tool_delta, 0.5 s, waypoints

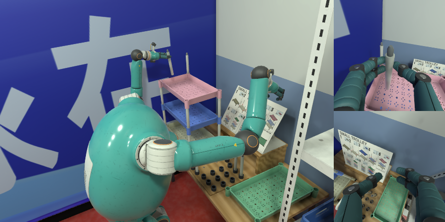R 465 537 1048, 49 71 51, 78 -11 -61, 31, tips 0 -25 145, 12 23 146, -12 24 147. L -36 432 1556, 79 26 55, 58 -4 -81, 13, tips 0 15 145, 12 -14 146, -12 -15 146. Base. Camera 1660, -5 48 88, 99 10 0

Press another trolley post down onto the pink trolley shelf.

R501500499500501501501t500500500i500500499m500500500 L471427472524492497487t500490496i500507497m500508497 B500500500
